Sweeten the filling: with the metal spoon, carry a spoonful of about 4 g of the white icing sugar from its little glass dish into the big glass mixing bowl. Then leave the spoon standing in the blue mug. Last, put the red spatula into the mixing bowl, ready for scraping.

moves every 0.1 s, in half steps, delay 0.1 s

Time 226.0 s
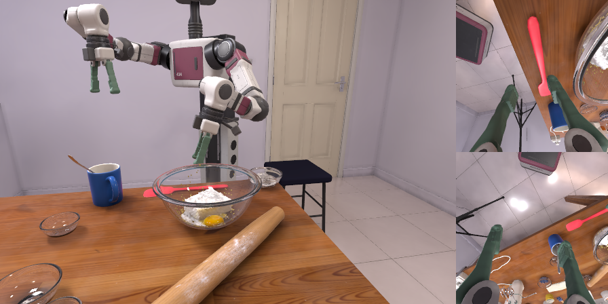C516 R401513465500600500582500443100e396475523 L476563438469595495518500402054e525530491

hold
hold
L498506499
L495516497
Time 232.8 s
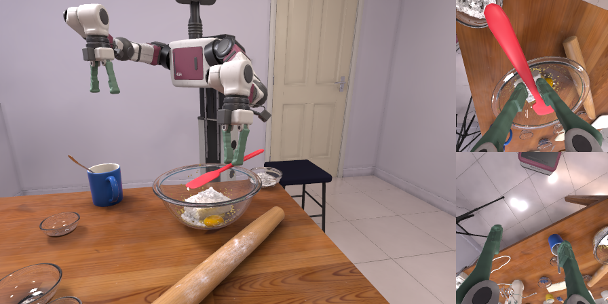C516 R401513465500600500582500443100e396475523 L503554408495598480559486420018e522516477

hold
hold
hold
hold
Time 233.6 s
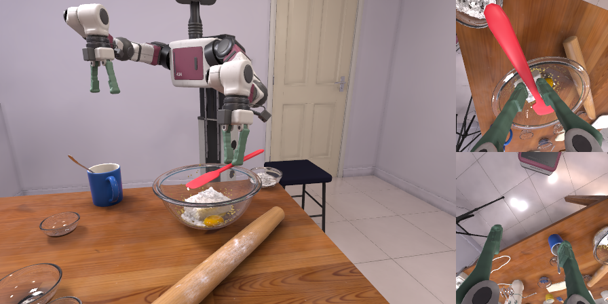C516 R401513465500600500582500443100e396475523 L503554408495598480559487420018e522516477

hold
hold
hold
hold
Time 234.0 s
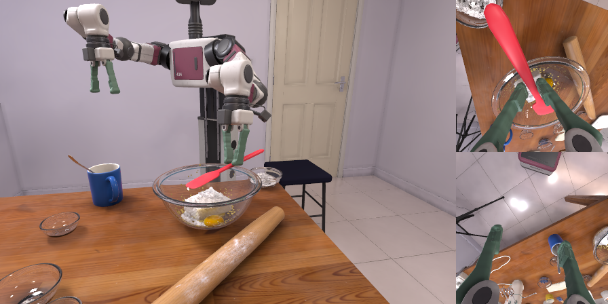C516 R401513465500600500582500443100e396475523 L503554408495598480559487420018e522516477

hold
hold
hold
hold
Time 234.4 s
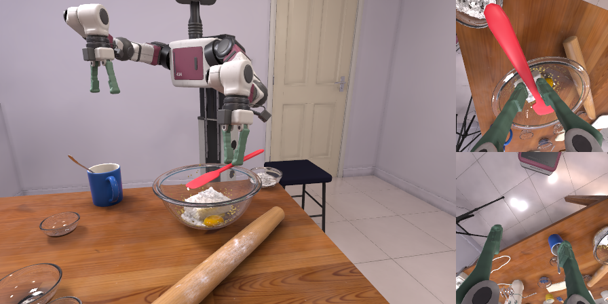C516 R401513465500600500582500443100e396475523 L503554408495598480559487420018e522516477

hold
hold
hold
hold
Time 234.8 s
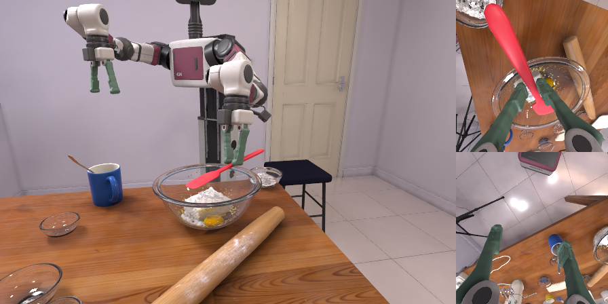C516 R401513465500600500582500443100e396475523 L503554408495598480559487420018e522516477

hold
hold
hold
hold
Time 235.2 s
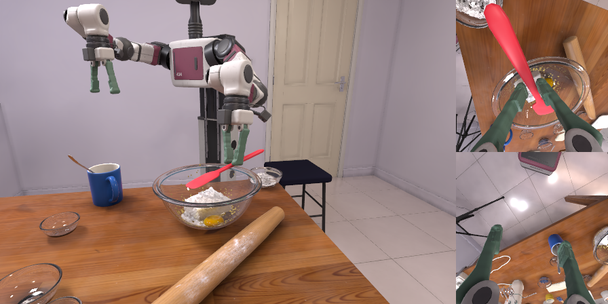C516 R401513465500600500582500443100e396475523 L503554408495598480559487420018e522516477

hold
hold
hold
hold
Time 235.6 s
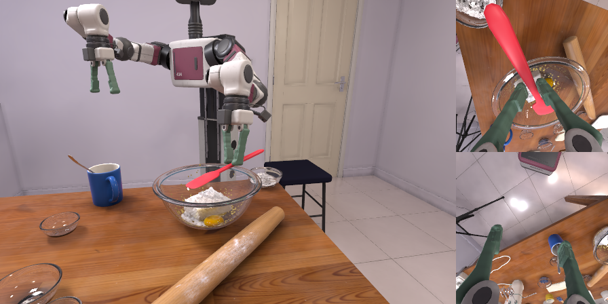C516 R401513465500600500582500443100e396475523 L503554408495598480559487420018e522516477

hold
hold
hold
hold
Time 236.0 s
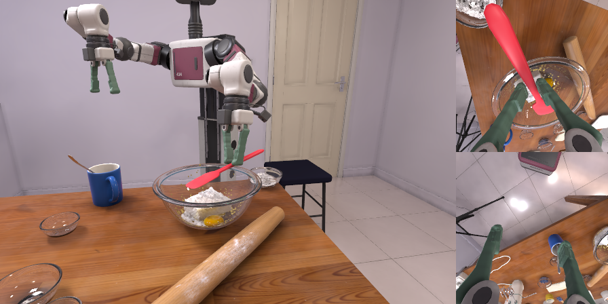C516 R401513465500600500582500443100e396475523 L503554408495598480559487420018e522516477

hold
hold
hold
hold
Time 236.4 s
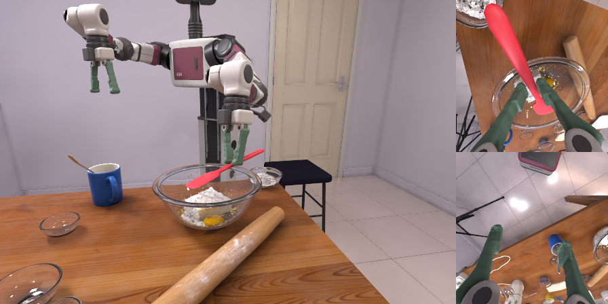C516 R401513465500600500582500443100e396475523 L503554408495598480559487420018e522516477

hold
hold
hold
L499502502503500499500
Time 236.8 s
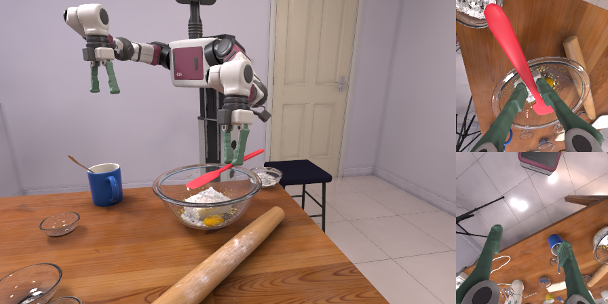C516 R401513465500600500582500443100e396475523 L503554408495598480559487420018e522516477

L496506500506500497500
L491510500510498494500
L488514498514498492500
L486518497519498490500
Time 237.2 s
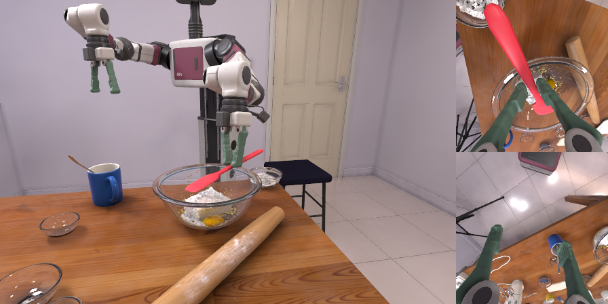C516 R401513465500600500582500443100e396475523 L502556408497599484559489420018e518515475

L488520498519498490500
L490518497514498492500
L494514499510498494500
L497508501506500497500
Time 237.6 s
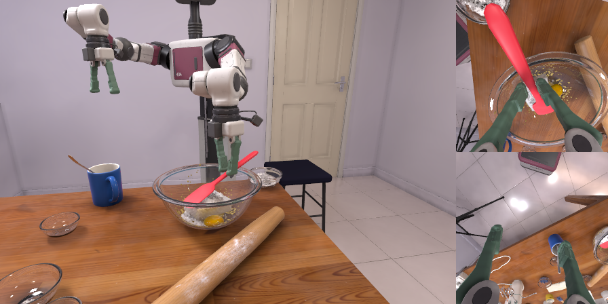C516 R401514465500600500582500443100e396475523 L499560407504600498559496420018e503509470

L500504500502500497500
L500502500
L500502500500500500500
hold
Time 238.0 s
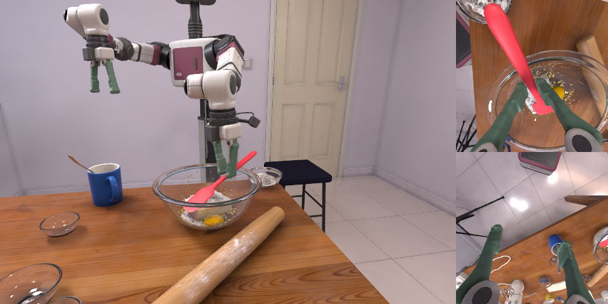C516 R401513465500600500582500443100e396475523 L499561407506600501559497420018e499506468

hold
hold
L500502500500500500516
hold
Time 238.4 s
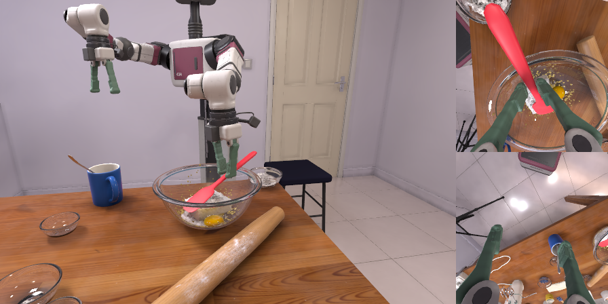C516 R401513465500600500582500443100e396475523 L499561407506600501559497420017e499506468

hold
hold
hold
hold
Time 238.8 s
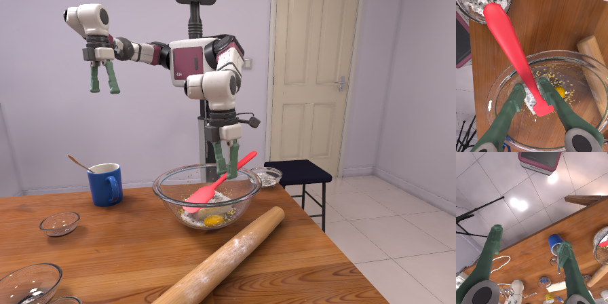C516 R401513465500600500582500443100e396475523 L499561407506600501559497420029e499506468

L500498500
L500494500497500501500
L500486500
L500476500493500501500
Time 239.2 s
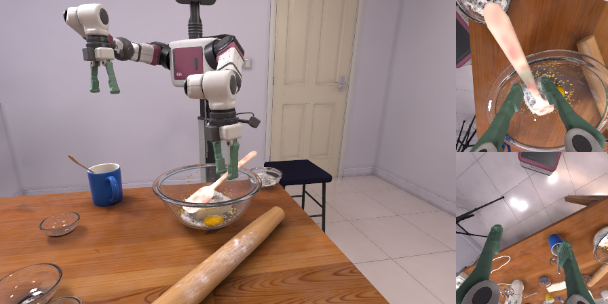C516 R401513465500600500582500443100e396475523 L499561407506600500559497420034e500507468

L499464502488500500504
L500460516484500500500
L500458530478500502510
L503462545476500503500
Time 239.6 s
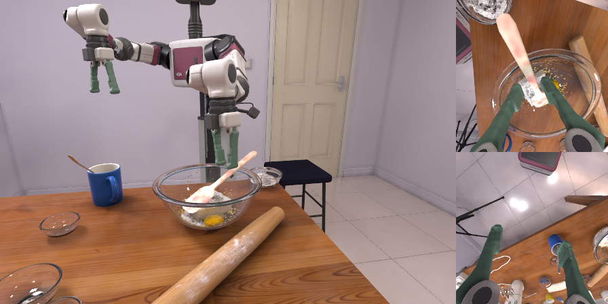C516 R401514465500600500582500443100e396475523 L499554408506599492559490420034e508513472

L505468558474500502515
L505472558476500503500
L502476549480500503503
L501484535486500501500
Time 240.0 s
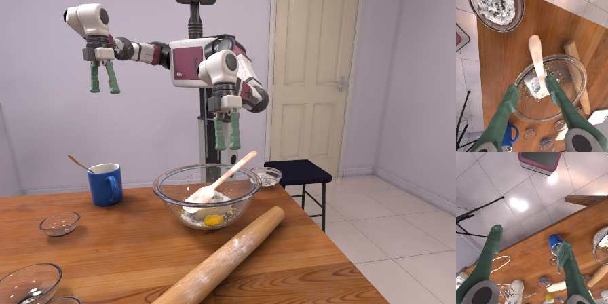C516 R401513465500600500582500443100e396475523 L500546419505596471560474424049e525521482

L501492523491500500500
L499496511497500501500
hold
hold
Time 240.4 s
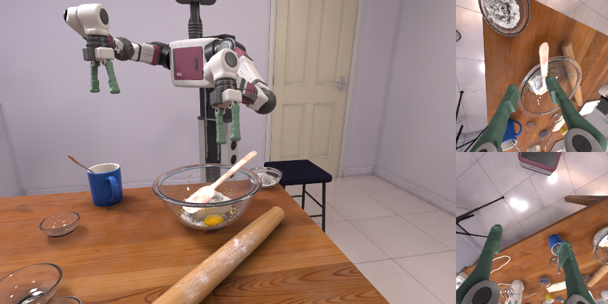C516 R401513465500600500582500443100e396475523 L500544425504593464560468426049e531523487

hold
hold
hold
hold
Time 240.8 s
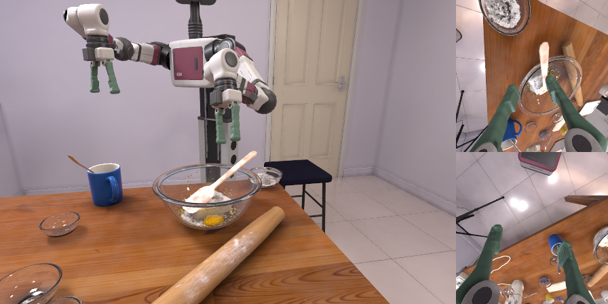C516 R401513465500600500582500443100e396475523 L500544425504593464560469426049e531523486

hold
hold
hold
hold
